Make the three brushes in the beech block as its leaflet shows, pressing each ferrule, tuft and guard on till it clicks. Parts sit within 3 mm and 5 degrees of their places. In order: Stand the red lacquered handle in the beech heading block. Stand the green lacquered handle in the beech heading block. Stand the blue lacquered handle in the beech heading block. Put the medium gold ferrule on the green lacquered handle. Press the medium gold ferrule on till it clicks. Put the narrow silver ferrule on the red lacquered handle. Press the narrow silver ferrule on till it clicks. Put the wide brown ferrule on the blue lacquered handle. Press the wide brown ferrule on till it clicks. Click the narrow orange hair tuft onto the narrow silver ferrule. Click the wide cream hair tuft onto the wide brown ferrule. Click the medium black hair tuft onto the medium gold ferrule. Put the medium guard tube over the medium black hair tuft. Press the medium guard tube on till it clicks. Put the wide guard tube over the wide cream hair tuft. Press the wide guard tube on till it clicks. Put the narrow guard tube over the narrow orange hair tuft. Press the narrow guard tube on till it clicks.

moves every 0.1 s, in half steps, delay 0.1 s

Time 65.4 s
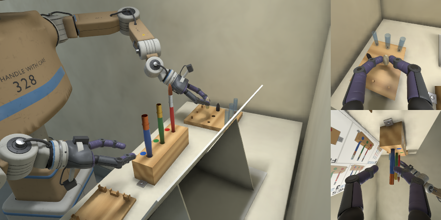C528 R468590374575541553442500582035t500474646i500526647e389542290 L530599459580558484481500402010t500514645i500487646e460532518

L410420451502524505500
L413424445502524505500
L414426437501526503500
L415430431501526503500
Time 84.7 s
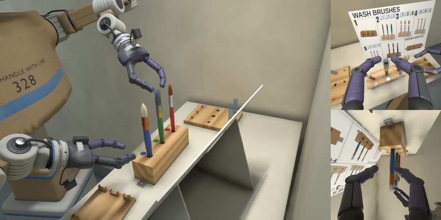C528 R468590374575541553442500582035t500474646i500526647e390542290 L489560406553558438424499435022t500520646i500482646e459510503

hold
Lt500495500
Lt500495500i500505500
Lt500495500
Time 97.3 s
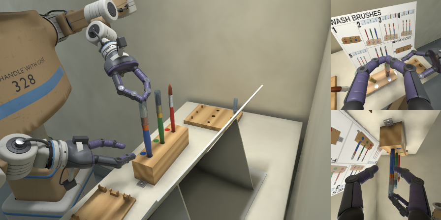C528 R468590374575541553442500582035t500474646i500526647e390541290 L481562391548555432418500442000t500506646i500495645e460513492

L497522503t500484492i500521489
L497506503t500492495i500512494
L497490503t500507499i500495500
L500474504503500503500t500518500i500482502
L506462511499496502500t500518501i500481502
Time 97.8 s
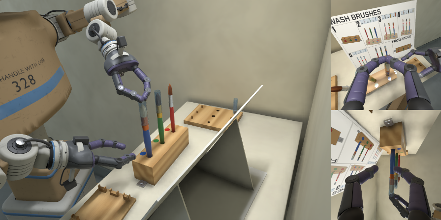C528 R468590374575541553442500582035t500474646i500526647e390542290 L481561391547557433418500443000t500510645i500493645e459511492

L522472530499490502500
L541488549502486501500t500504500
L564500566504480502500i500498500
L579508582503474503500
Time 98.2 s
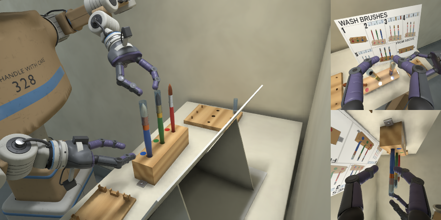C528 R468590374575541553442500582035t500474646i500526647e390541290 L485557397550558436421500438032t500525646i500476647e459509495

L584516586503470503500
L584520586502470501500
L582524585502472501500
L583532588502472501500
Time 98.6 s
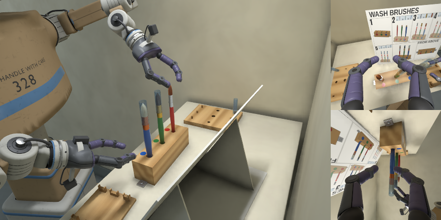C528 R468590374575541553442500582035t500474646i500526647e390541290 L503560414560560448435499424032t500525646i500476647e459511505

L582538585502472501500
L580542585501472498500e500524529
L577544581501474498500e501526522
L576550580501474498500
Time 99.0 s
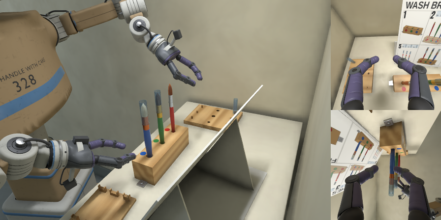C528 R468590374575541553442500582035t500474646i500526647e390542290 L523569434570561463453500412032t500525646i500476647e460517513

L576556580499474497500
L575558578499476497500
L575562578499476497500
L574564575498476495500
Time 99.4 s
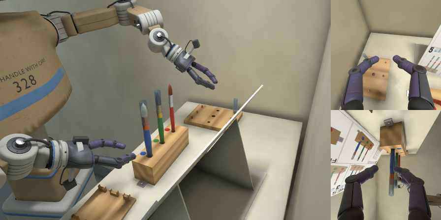C528 R468590374575541553442500582035t500474646i500526647e390542290 L539581451576561476470500405032t500525646i500476647e460526516

L566562567498478495500
L558562561500480496500
L544552538500484496500
L529542518500490496500
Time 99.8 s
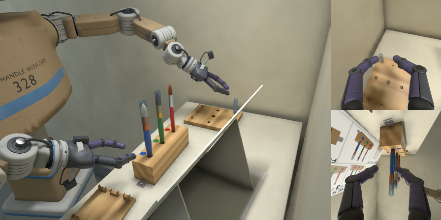C528 R468590374575541553442500582035t500474646i500526647e390542290 L553595465580559488484500401032t500525646i500476647e461535513

L514522504499494497500
hold
hold
L496498500
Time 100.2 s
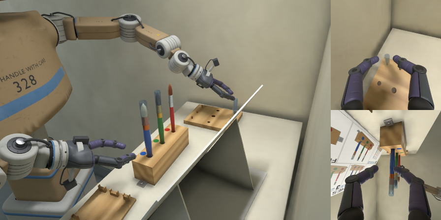C528 R468590374575541553442500582035t500474646i500526647e390542290 L556599466581558491488500401032t500525646i500476647e461537510

L497498501
hold
L503506499t500496500i500505500
L512522497499502497500
L518532495t500496500i500505500
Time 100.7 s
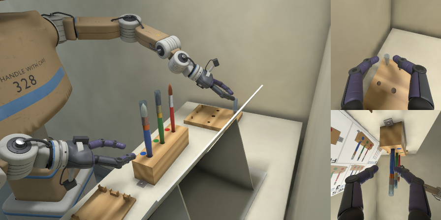C528 R468590374575541553442500582035t500474646i500526647e390542290 L557600465581558490488500401028t500523646i500478647e461539508

L514526498t500496500i500505500
L507516499t500496500i500505500
Lt500496500i500505500
Lt500496500i500505500
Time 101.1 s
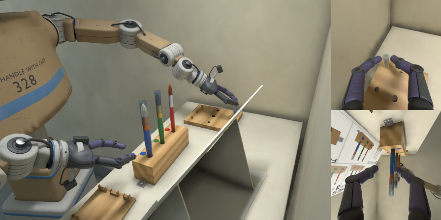C528 R468590374575541553442500582035t500474646i500526647e390542290 L560606464582557490487500401018t500518646i500483647e461542505

Lt500496500i500505500
L497486503t500499500i500502499
L497468503t500495498i500509496
L492452499t500491496i500516493
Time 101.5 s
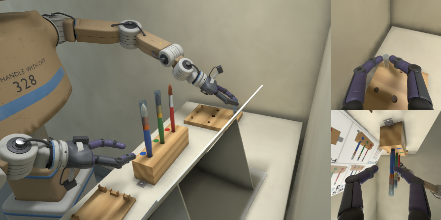C528 R468590374575541553442500582035t500474646i500526647e389542290 L560604464582557490487500401013t500516646i500486647e462541505

L482444492499504502500t500487494i500519491
L465440480499508502500t500488495
L443438465499512502500t500488495
L425434453501516503500
